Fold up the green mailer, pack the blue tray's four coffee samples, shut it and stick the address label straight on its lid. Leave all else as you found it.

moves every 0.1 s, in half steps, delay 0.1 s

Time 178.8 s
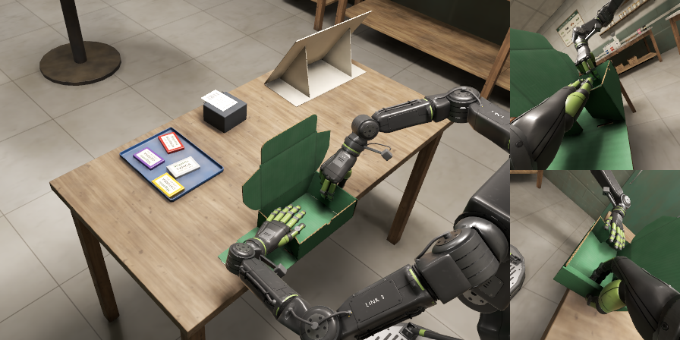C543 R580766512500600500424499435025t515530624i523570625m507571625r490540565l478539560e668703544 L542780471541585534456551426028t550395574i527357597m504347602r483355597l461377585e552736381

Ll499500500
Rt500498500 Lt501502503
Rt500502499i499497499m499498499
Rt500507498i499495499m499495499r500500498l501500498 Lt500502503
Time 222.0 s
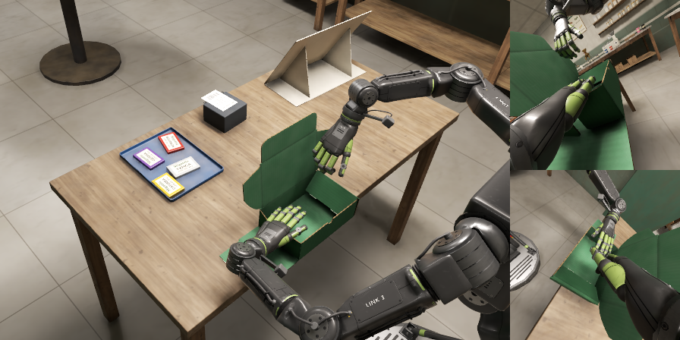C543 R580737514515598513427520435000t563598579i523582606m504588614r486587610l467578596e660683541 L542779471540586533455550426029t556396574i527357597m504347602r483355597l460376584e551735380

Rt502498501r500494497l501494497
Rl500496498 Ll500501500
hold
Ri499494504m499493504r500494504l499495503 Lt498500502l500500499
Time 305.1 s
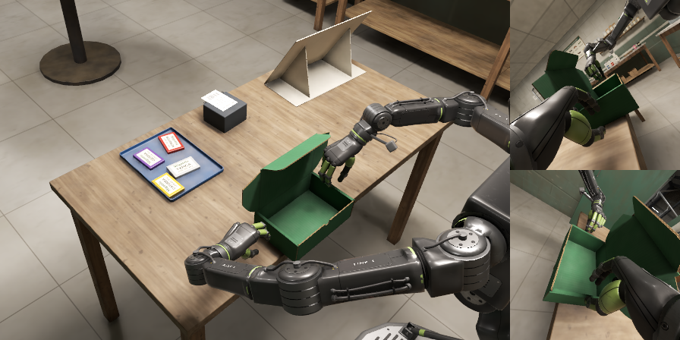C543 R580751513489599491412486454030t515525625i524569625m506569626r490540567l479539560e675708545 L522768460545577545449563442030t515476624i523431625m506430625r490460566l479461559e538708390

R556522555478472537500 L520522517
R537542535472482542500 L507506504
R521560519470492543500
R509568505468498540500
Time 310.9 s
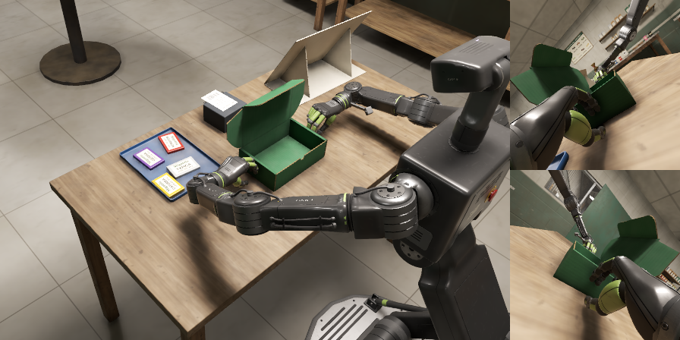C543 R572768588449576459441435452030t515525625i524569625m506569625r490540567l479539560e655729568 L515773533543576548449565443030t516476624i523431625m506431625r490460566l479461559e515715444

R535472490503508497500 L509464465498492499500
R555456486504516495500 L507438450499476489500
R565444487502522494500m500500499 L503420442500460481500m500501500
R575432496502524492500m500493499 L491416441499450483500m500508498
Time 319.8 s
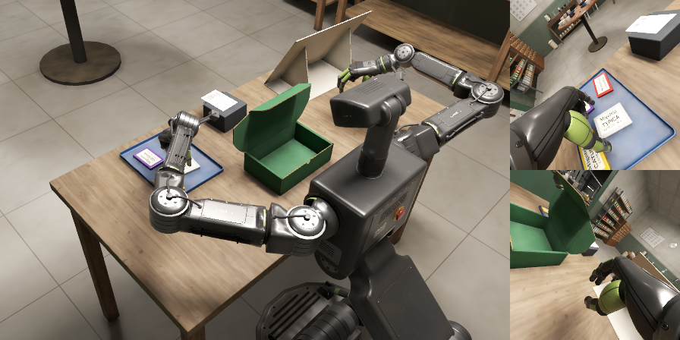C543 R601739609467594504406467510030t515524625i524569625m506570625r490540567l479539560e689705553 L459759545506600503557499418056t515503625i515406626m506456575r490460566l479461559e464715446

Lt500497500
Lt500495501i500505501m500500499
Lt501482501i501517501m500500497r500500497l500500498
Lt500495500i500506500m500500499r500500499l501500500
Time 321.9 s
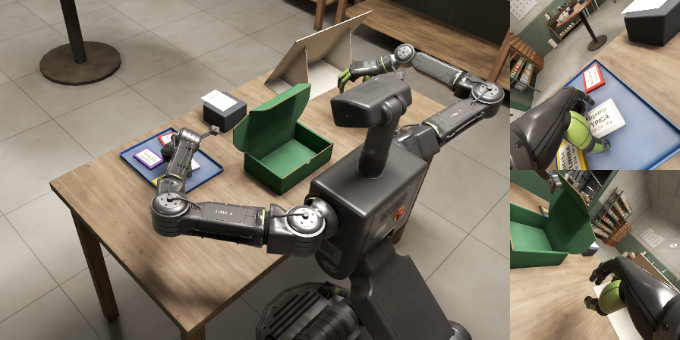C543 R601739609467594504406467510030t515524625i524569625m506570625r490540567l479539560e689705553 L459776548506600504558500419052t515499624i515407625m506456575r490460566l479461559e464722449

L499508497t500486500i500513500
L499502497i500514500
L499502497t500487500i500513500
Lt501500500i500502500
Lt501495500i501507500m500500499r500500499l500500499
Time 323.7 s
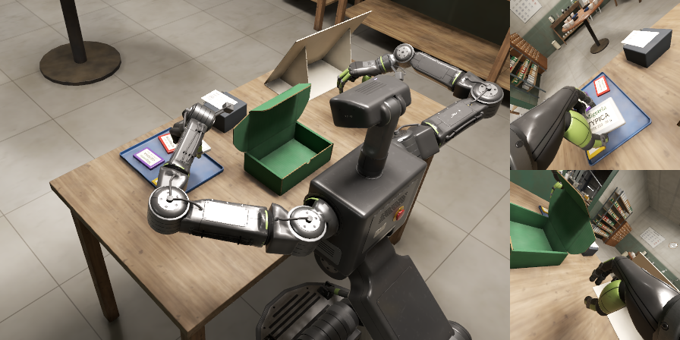C543 R600739609467594504406467510030t515524625i524569625m506570625r490540567l479539560e689705553 L471746536505600505559501420037t515489625i516418625m506456564r490459557l478459552e465709439

L573478427498496499500m500499499r500498499
L574482431498496499500
L575486442
L575490456498498499500
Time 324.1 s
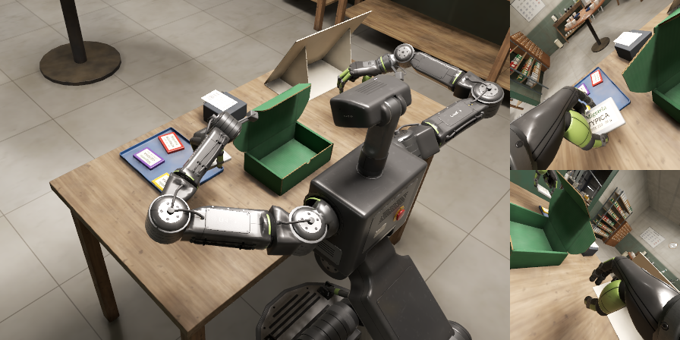C543 R600739609467594504406467510030t515524625i524569625m506570625r490540567l479539560e689705553 L487741521505600505561501421038t515489625i516418625m506455562r490457556l478459551e466706430

L580496473498496499500
L583504488
L586510506499498497500e511460573
L590516522499496497500
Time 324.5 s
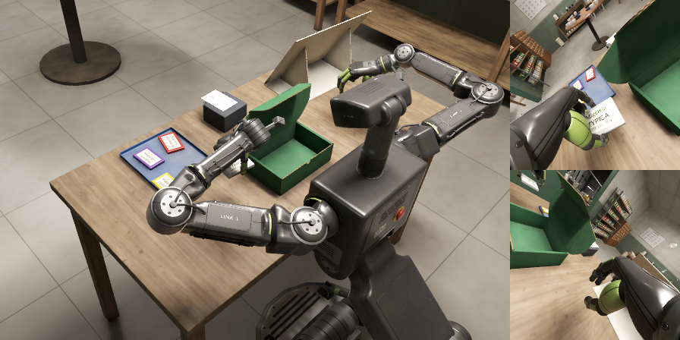C543 R600739609467594504406467510030t515524625i524569625m506570625r490540567l479539560e689705553 L502740514505600505563501422038t515489625i516418625m506455562r490457556l478459551e467701435

L587520536
L586522548500498500500
L581520557500498500500
L577516562501496498500
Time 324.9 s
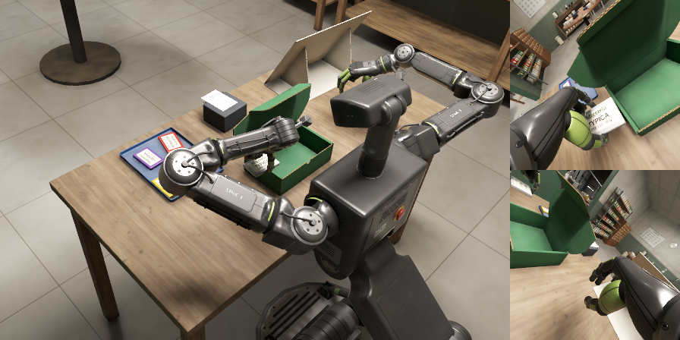C543 R601739609467594504406467510030t515524625i524569625m506570625r490540567l479539560e689705553 L524744522505600504565500424038t515489625i516418625m506455562r490457556l478459551e473693459

L571512568e563486601
L565510573500498500500
L560506577500498500500
L556504583501496498500
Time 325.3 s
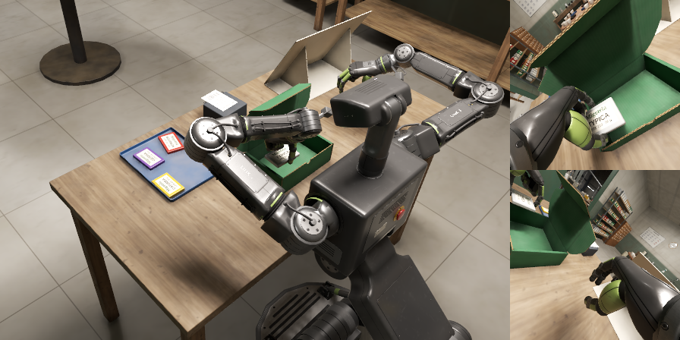C543 R600739609467594504406467510030t515524625i524569625m506570625r490540567l479539560e689705553 L540748537505600504567500425038t515489625i516418625m506455562r490457556l478459551e486690482

L553504586
L551508585503498499500
L541520569503498499500t502485498i500515498e560514550
L529534549e544520539
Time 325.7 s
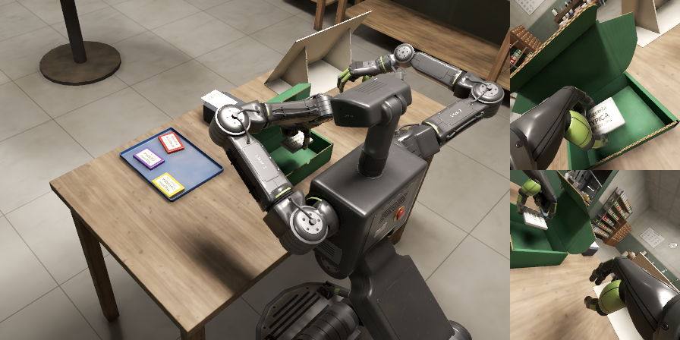C543 R600739609467594504406467510030t515524625i524569625m506570625r490540567l479539560e689705553 L551749553505600504568499427038t515489625i516418625m506455562r490457556l478459551e500692497

L514550528e521548534
L505564512e504568528
L499572504e497576522
L498568499e495580517
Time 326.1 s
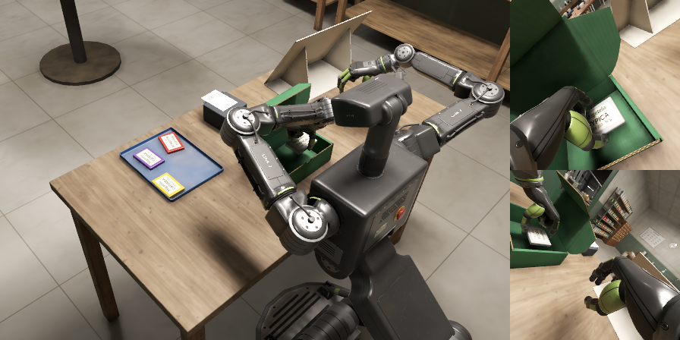C543 R601739609467594504406467510030t515524625i524569625m506570625r490540567l479539560e689705553 L557761563505600504569500427038t516490624i514418625m506455562r490457556l478459551e505701504

L499558497500498500500e496580513
L499544497e498562508
L499532497t500484499i502514499e499548504
L499524497502500501500e499534502
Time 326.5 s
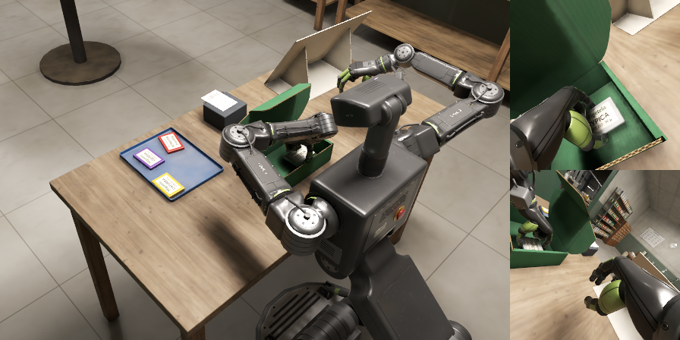C543 R600739609467594504406467510030t515524625i524569625m506570625r490540567l479539560e689705553 L557774563506600504569499428038t516490624i514418625m506455562r490457556l478459551e503717507

L498512499e503520503
L499508497
hold
Lt499484499
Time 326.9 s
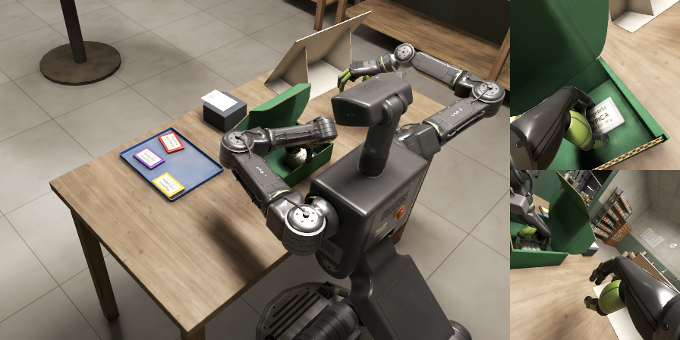C543 R601739609467594504406466510030t515524625i524569625m506570625r490540567l479539560e689704553 L557776563505600506569500428038t516490624i514418625m506455562r490457556l478459551e503722507

Lt499488499i501511499
L498504499t500496500i501504500
L498498499t500501500i500499500
Lt500503500i500497500
L499490497t500505500i500495500
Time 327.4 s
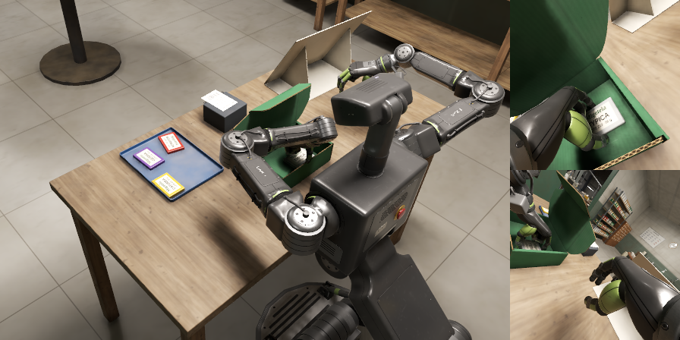C543 R600739609467594504406466510030t515524625i524569625m506570625r490540567l479539560e689704553 L557776563505600505569500428040t516491624i515417625m506455562r490457556l478459551e503722507

L499452497497500501500t500509500i500490500m500501505r500502504l500501502
L498412499497500503500t500506500m500502507r500501503l500502505e507434498
L497396497i501496500m500501509r500502507l500501504e515396492
L495400488497502503500m500500506r500501504e510378476
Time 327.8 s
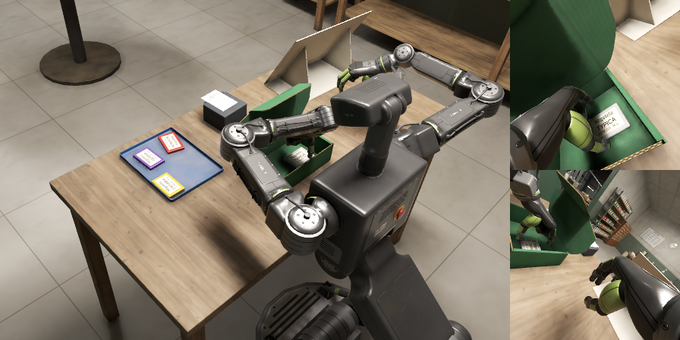C543 R600739609467594504406467510030t515524625i524569625m506570625r490540567l479539560e689705553 L557766563504600504569500428051t515499625i514408625m506456567r490458559l478460553e503715507

L480418469497512501500i500501500m500500504r500500504l501500502e485402460
L462440448499524502500m500500502r500500502e448444444
L444460432500532500500r500500502l500500502e422478429
L435474421500534500500r500500502l500500502
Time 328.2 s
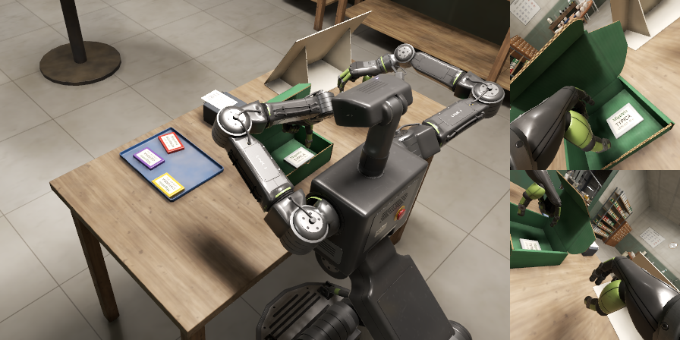C543 R601739609467594504406467510030t515524625i524569625m506570625r490540567l479539560e689705553 L551748556503600503560501420051t515499625i515408625m506457573r490459564l479460557e499695498

L434478416500536500500m500500501r500500502
L436478417500536500500r500501501e414528402
L434480416498536499500
L433482418497536501500l501501501
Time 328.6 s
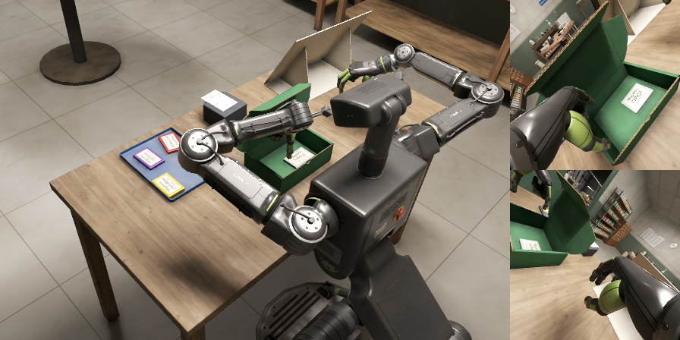C543 R600739609467594504406467510030t515524625i524569625m506570625r490540567l479539560e689705553 L537743538503600502537501407051t515499625i515408625m506457574r490460566l478460559e479697478

L431482426499536502500
L427486437500536500500
L423492451498536499500
L417496464498536499500
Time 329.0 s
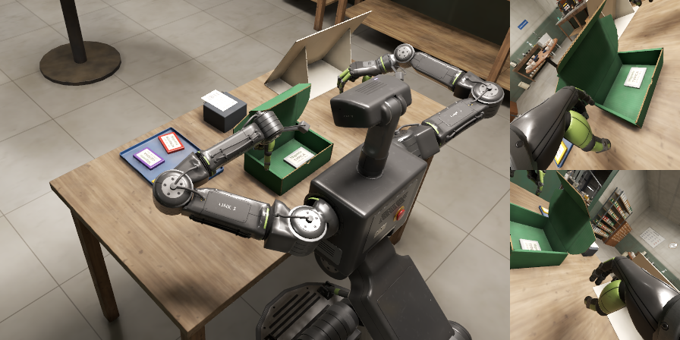C543 R600739609467594504406466510030t515524625i524569625m506570625r490540567l479539560e689705553 L522740523503600501511501401051t515499625i515408625m506457574r490460566l479461560e467706450

L411500476498536499500
L407506490500536500500
L401510500500538500500
L396514509500538500500e501522477
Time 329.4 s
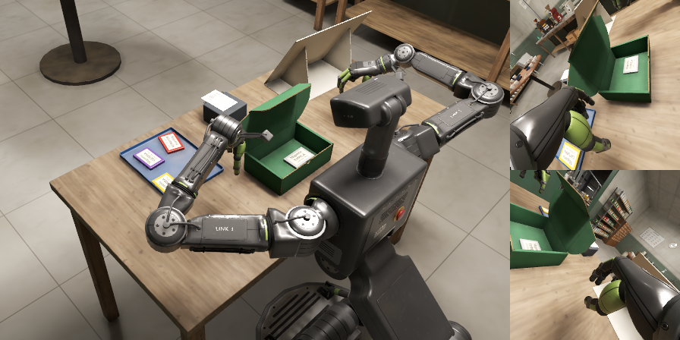C543 R600739609467594504406466510030t515524625i524569625m506570625r490540567l479539560e689705553 L503740519504600500484500401051t515499625i515408625m506457574r490460566l479461560e464716431

L395516515499538502500e499518497
L394516517501536503500
L394516517502536501500
L396516518502536501500
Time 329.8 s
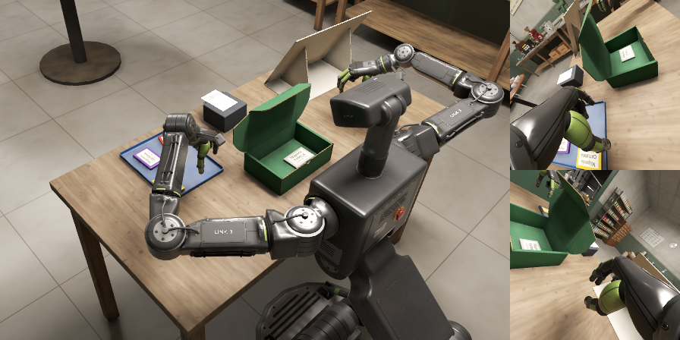C543 R600739609467594504406467510030t515524625i524569625m506570625r490540567l479539560e689705553 L480744522504600498458500409051t515499625i515408625m506457574r490460566l479461560e464721430

L394518517501538503500
L397518516501536503500
L407526515501532503500
L425538512501528503500
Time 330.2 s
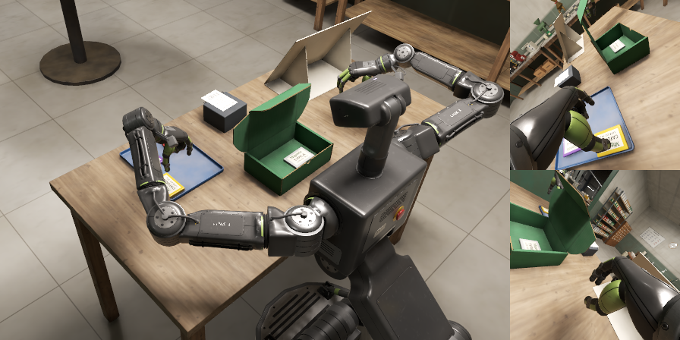C543 R600739609467594504406467510030t515524625i524569625m506570625r490540567l479539560e689705553 L458749525504600498436501424051t515499625i515408625m506457574r490460566l479461560e464723442

L454562507503518505500
L481576500504506508500e500526492
L493552496
hold
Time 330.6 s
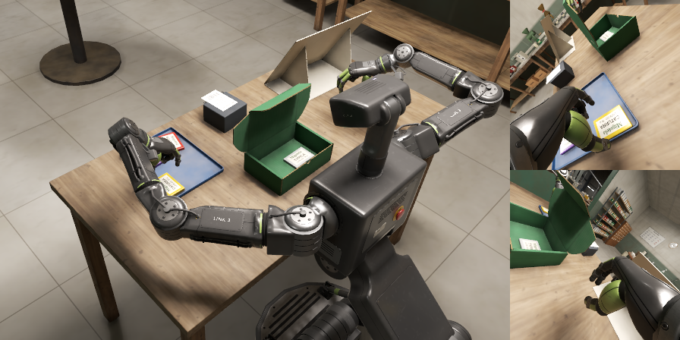C543 R600739609467594504406467510030t515524625i524569625m506570625r490540567l479539560e689705553 L449763526501600499428500431051t515499625i515408625m506457574r490460566l479461560e464727449

L500498500
hold
hold
hold
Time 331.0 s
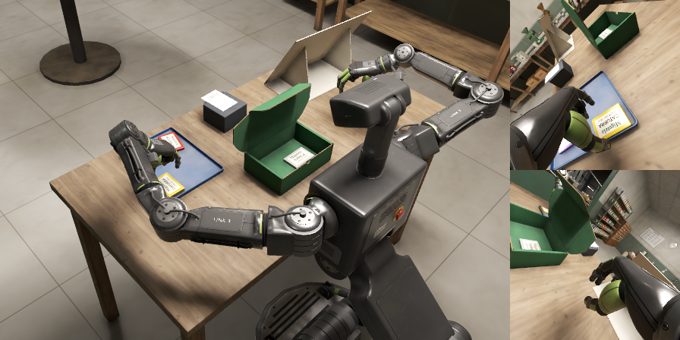C543 R600739609467594504406467510030t515524625i524569625m506570625r490540567l479539560e689705553 L449763527500600500428500431051t515499625i515408625m506457574r490460566l479461560e464728449

L493512487497500503500
L488528479494500506500
L486534477493500508500
L488532479493500508500
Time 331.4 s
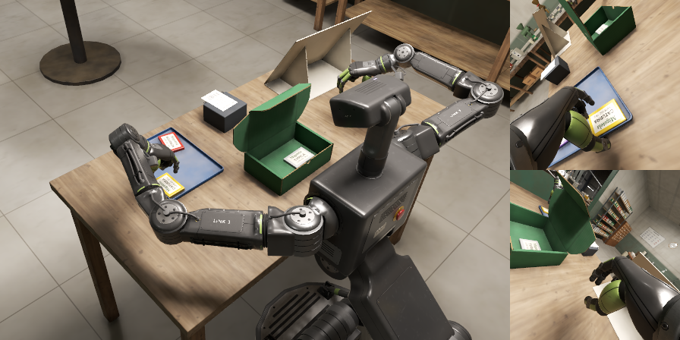C543 R600739609467594504406467510030t515524625i524569625m506570625r490540567l479539560e689705553 L447767524497600497428496431051t515499625i515408625m506457574r490460566l479461560e464728448

L493524487
L497518495
L499514497
L499514497499498502500
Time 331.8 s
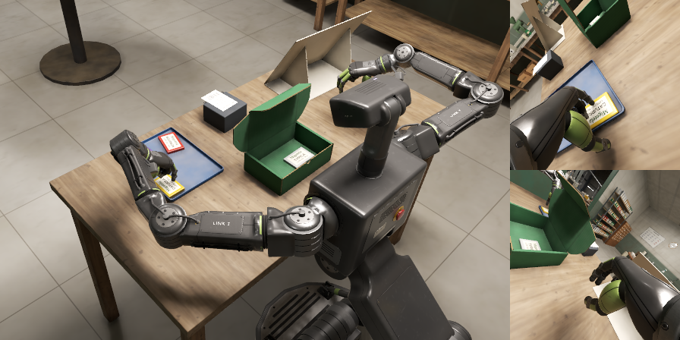C543 R600739609467594504406467510030t515524625i524569625m506570625r490540567l479539560e689705553 L446772522494600494428492431051t515499625i515408625m506457574r490460566l479461560e464730446

L501510498
L500510500
L505510506
L512510510
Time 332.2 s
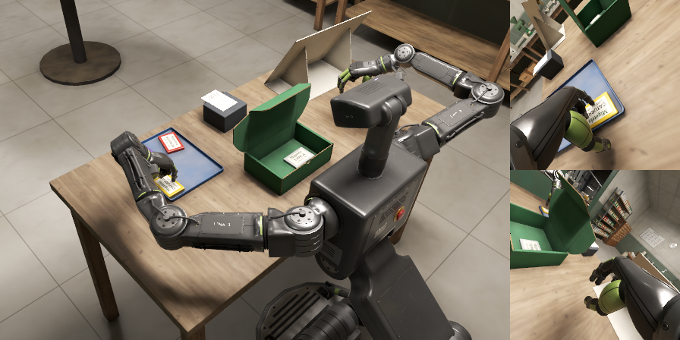C543 R601739609467594504406466510030t515524625i524569625m506570625r490540567l479539560e689705553 L446773522494600495428492431051t515499625i515409625m506457574r490460566l479461560e464731446

L515510513i500498500
L516510516
L516510516i501495500
L515510513
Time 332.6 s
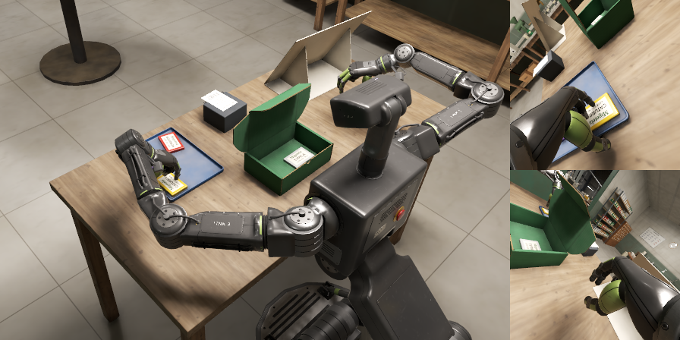C543 R600739609467594504406467510030t515524625i524569625m506570625r490540567l479539560e689705553 L449773525494600495428492431050t516499625i515411625m506457574r490460566l479461560e464731447

L510510507i501494500
hold
L505502504498502499500i500495500
L508494507501502498500
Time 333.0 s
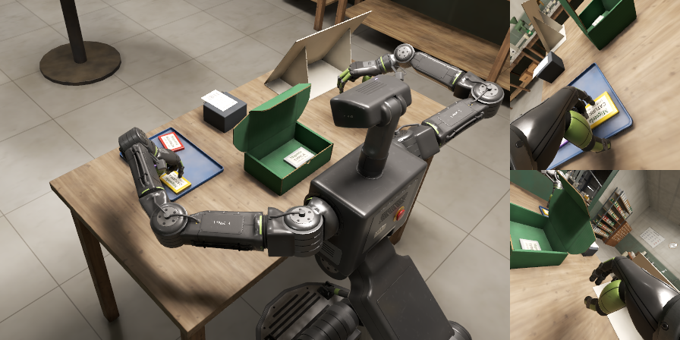C543 R600739609467594504406467510030t515524625i524569625m506570625r490540567l479539560e689705553 L451773527494600495428493431052t516499625i515407626m506457574r490460566l479461560e465731448

L516494516506500494500
L521498519509500490500i500502500
L517508514506500494500i500503500
L505516504
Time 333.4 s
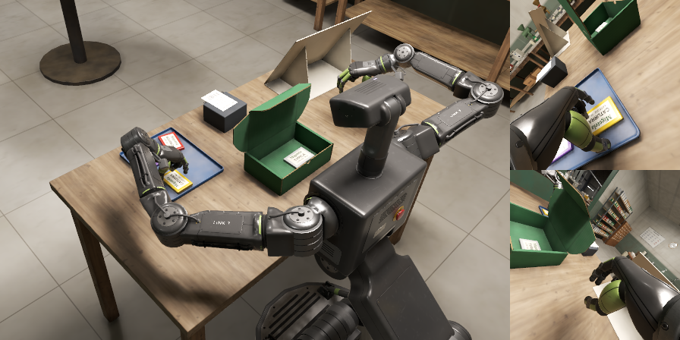C543 R600739609467594504406467510030t515524625i524569625m506570625r490540567l479539560e689705553 L455772530500600499428499431052t515499625i515406626m506457574r490460566l479461560e465733449

L501520498e499502496
L499518497
hold
L501502498
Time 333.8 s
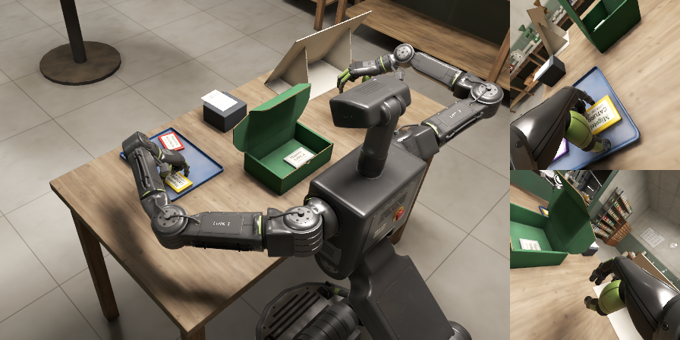C543 R600739609467594504406467510030t515524625i524569625m506570625r490540567l479539560e689705553 L455776531500600500428500431052t516499624i515408626m506457574r490460566l479461560e465734449

L501502498501500498500t500496500i500504500m500500499
Lt500490501i500509501m500500497r500499498l500500498
Lt500483500i500514500r500500497
Lt500485500m500500497r500500497l501500497
L502504501t501486499i501510499m500500497r500500497
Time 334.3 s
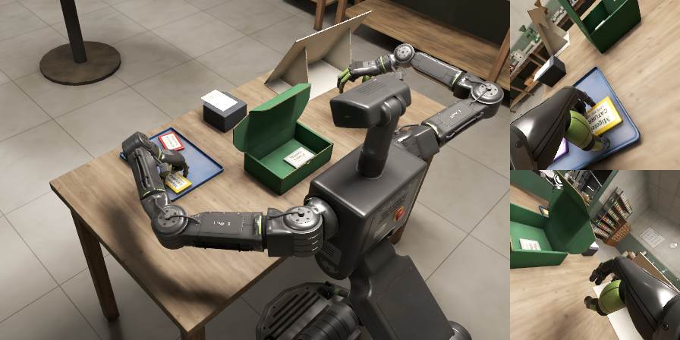C543 R600739609467594504406467510030t515524625i524569625m506570625r490540567l479539560e689705553 L455776531500600500428500431042t515494625i515416626m506457572r490460564l479461558e465734449

L503504503t501484499i501512499m500500497r500500497l501499497
Li501513499m500500497r500500497
Lt501483498i501513498m500500497r500500497l500500498
Lm500500497r500500497l500500498
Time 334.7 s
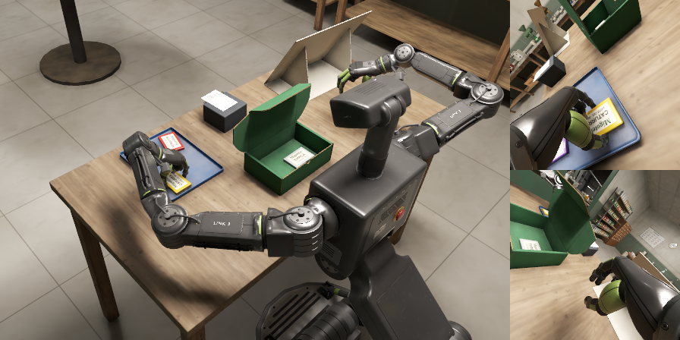C543 R600739609467594504406467510030t515524625i524569625m506570625r490540567l479539560e689705553 L455776531500600500428500431038t515491625i515419626m506457568r490460561l479460555e465734449

Lm500500497l500500498
hold
L499496497m500499498r499499498l500499499
L493458489
L485416483
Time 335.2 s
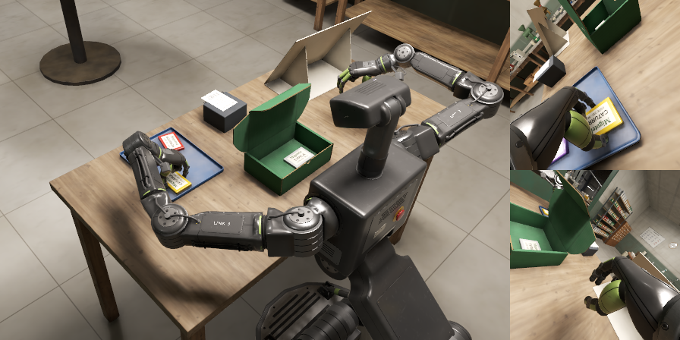C543 R600739609467594504406467510030t515524625i524569625m506570625r490540567l479539560e689705553 L455775531500600499428500431038t515490624i515418625m506456564r490459557l479460552e465734449

L482396478i501514499m500499499r500498499l500499499
L491398476500498500500
L515416478500488500500e496466474
L545440478500476500500e495478450
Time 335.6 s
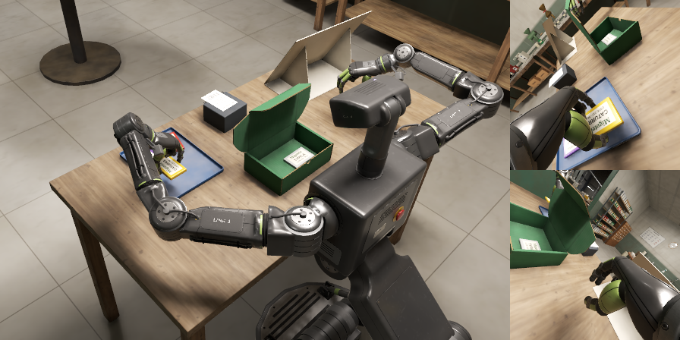C543 R600739609467594504406467510030t515524625i524569625m506570625r490540567l479539560e689705553 L453754527500600500429500429038t515489624i515418625m506455563r490458556l478459551e464726448

L576460480500464500500e496486432
L596474480500458500500
L607480481498456499500
L607482481499454497500
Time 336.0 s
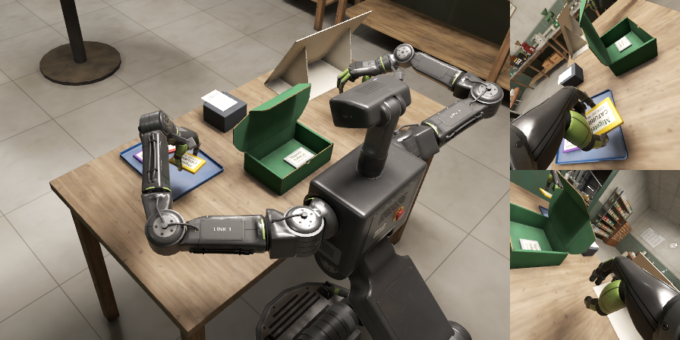C543 R600739609467594504406467510030t515524625i524569625m506570625r490540567l479539560e689705553 L470746523499600500451500413038t515489624i515418625m506455563r490458556l478459551e464723435

L606482483501454498500
L604482482501454498500
L604482482501454498500
L603484486501454498500
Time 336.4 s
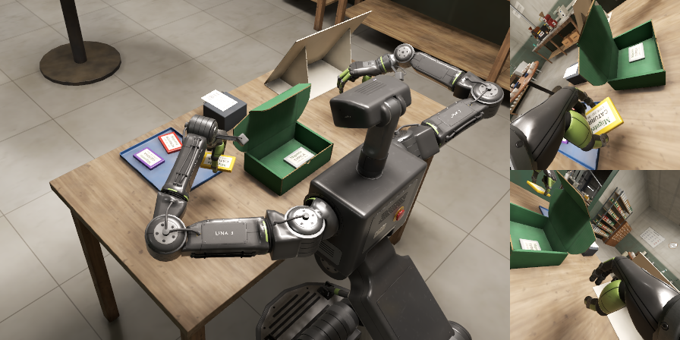C543 R600739609467594504406467510030t515524625i524569625m506570625r490540567l479539560e689705553 L493742520499600500483500401038t515489624i515418625m506455563r490458556l478459551e464719428

L596488495499454497500e501452551
L589492505499454497500
L583500518501454498500
L580506531501454498500
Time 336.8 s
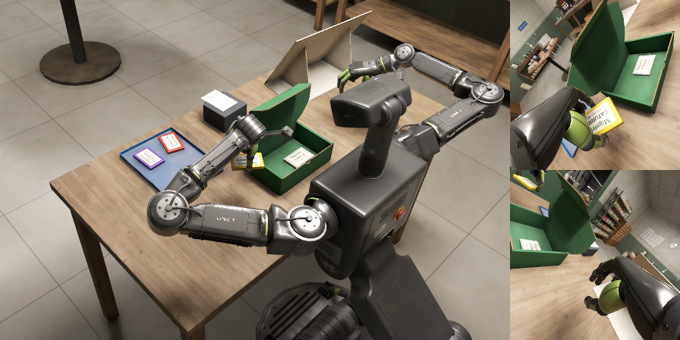C543 R600739609467594504406467510030t515524625i524569625m506570625r490540567l479539560e689705553 L514740520500600500517500401038t515489624i515418625m506455563r490458556l478459551e465709438

L572512550498456499500
L566520565498456499500
L558528575501456498500
L553532579503458499500
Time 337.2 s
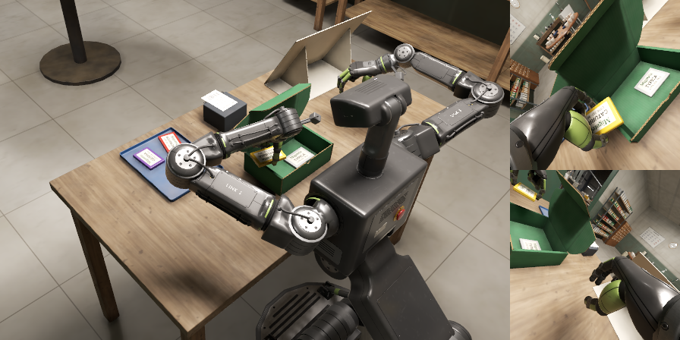C543 R601739609467594504406467510030t515524625i524569625m506570625r490540567l479539560e689705553 L528743529500600499544499410038t515489624i515418625m506455563r490458556l478459551e473700467

L544540568500462500500e569498601
L532550552500470500500e558510577
L518560531503482499500t500485499i501515499r500499500e533524548
L507566513
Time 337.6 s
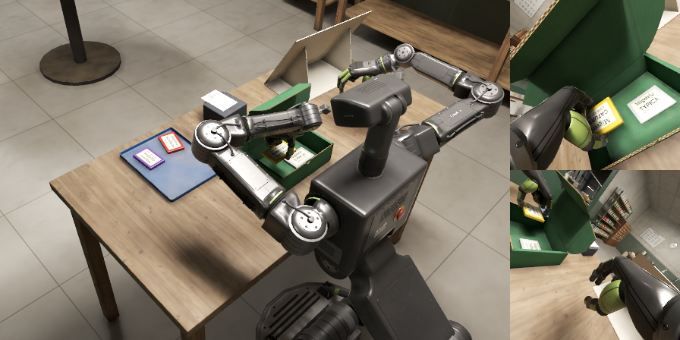C543 R601739609467594504406467510030t515524625i524569625m506570625r490540567l479539560e689705553 L538754546500600499569500427038t515489624i515418625m506455563r490458556l478459551e487699489

L501572503
L500572500
L501558498
L501542498
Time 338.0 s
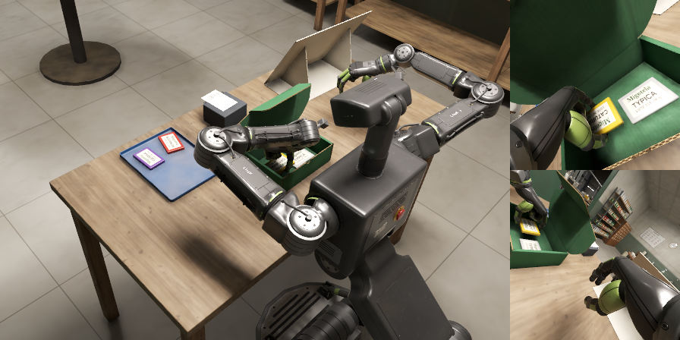C543 R600739609467594504406467510030t515524625i524569625m506570625r490540567l479539560e689705553 L539770547500600500569500428038t515489624i515418626m506455563r490457556l478459551e488708493

L501532498
L499526497
L499514497
hold
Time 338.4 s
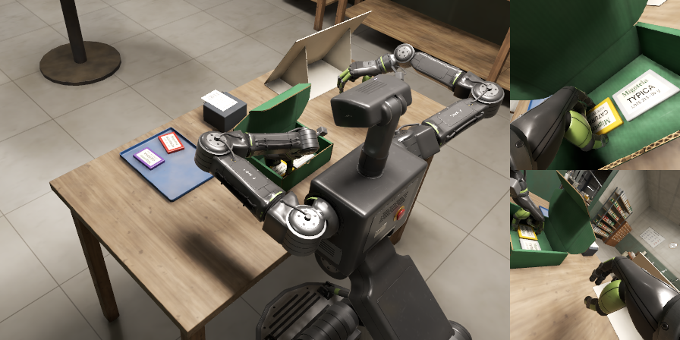C543 R601739609467594504406467510030t515524625i524569625m506570625r490540567l479539560e689705553 L539776547500600501569501428038t515490624i515418625m506455563r490457556l478459551e488713495

hold
L499502497t501489499i501511499
L499498497t500496500i500503500
Lt500501500i500499500
L497490497t500503500i500497500e506490502
L497454497t500505500i500495500e504468495
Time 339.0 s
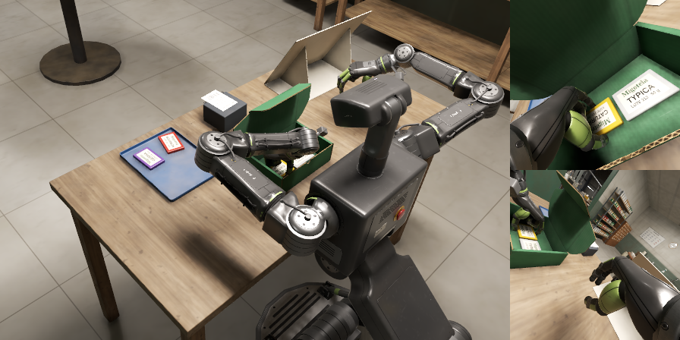C543 R600739609467594504406467510030t515524625i524569625m506570625r490540567l479539560e689705553 L539776547500600501569500428040t515491624i515417625m506455563r490457556l478459551e488713495

L499414497t500516500i500483500m500501505r500502503l500500503e502448488
L498398493t500520498i500482499m500502507r500501503l500501503
L496404486t501514498i501485498m500502508r500502507l501502506
L491430463m500500506r500500504e493454470
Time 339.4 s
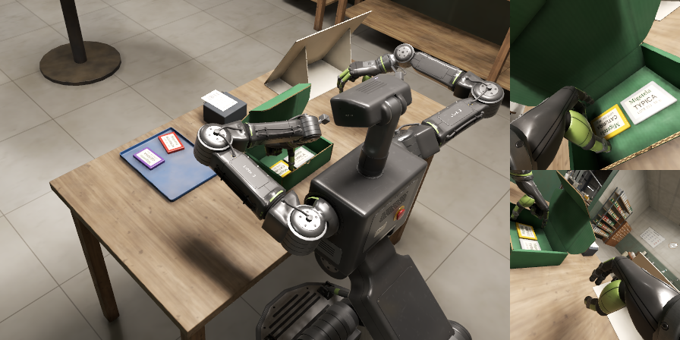C543 R600739609467594504406467510030t515524625i524569625m506570625r490540567l479539560e689705553 L539764546500600501569500428058t514503625i515404626m506456565r490458558l478459553e488704492

L484454438m500500504r500500504l500500503e485446453
L471472420r500500502l500500502e472456437
L459480410499498502500m500500501r500500502l500500502e461476429
L447480421e457492424
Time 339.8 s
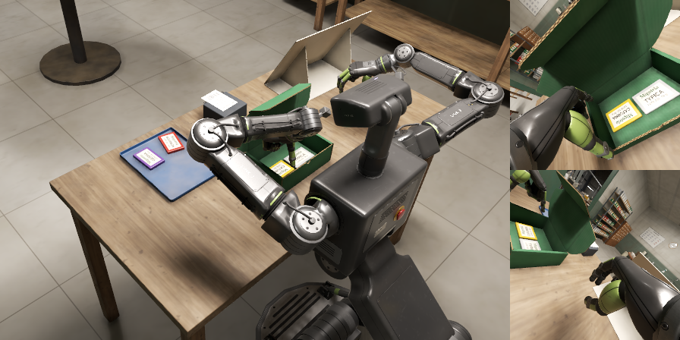C543 R600739609467594504406467510030t515524625i524569625m506570625r490540567l479539560e689705553 L535749535500600501569500428071t515512623i516396624m506457573r490459564l478460558e483693481

L438474438r500501501e454498412
L425468453m500500501
L415466465498498499500r500501501
L409470484
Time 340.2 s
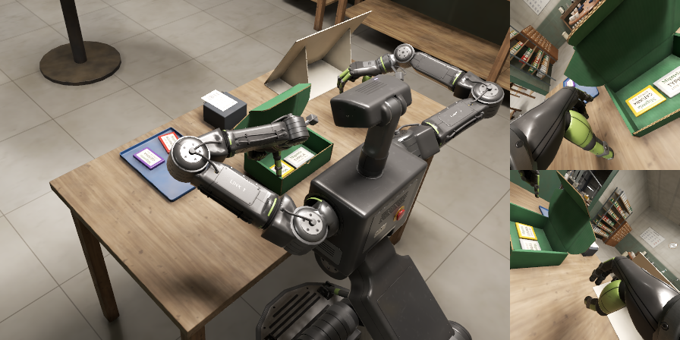C543 R600739609467594504406467510030t515524625i524569625m506570625r490540567l479539560e689705553 L525745521500600501570501428071t515512623i516396624m506457574r490459565l478461559e473693462

L407482502
L410494518
L416500528500498500500
L415506538e492520479
